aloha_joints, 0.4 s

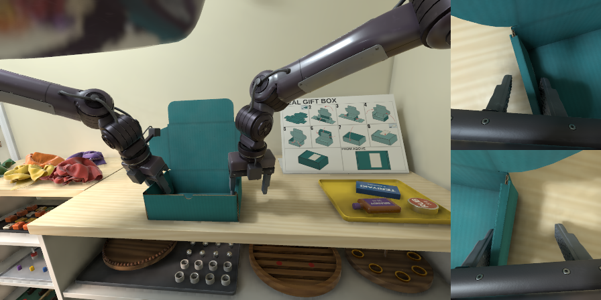R joints 58 42 -91 97 -51 -35 115, 481 -135 38, 30 9 -95, 27 -96 0, 78. L joints 51 46 -88 103 -36 -43 100, 477 121 43, 44 -13 -89, -35 -94 -3, 38. Torso joints 885. Base. Camera -59 -157 304, 95 14 -26, 13 -99 -5
[0.893, 0.808, -1.543, 1.799, -0.635, -0.742, 1.747, 0.34, 1.019, 0.737, -1.589, 1.690, -0.888, -0.603, 2.011, 0.71, 0.885, 0.000, 0.000, 0.000]

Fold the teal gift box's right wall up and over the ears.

[0.845, 0.798, -1.535, 1.814, -0.559, -0.853, 1.824, 0.54, 0.975, 0.741, -1.604, 1.743, -0.769, -0.752, 2.059, 0.71, 0.885, 0.000, 0.000, 0.000]
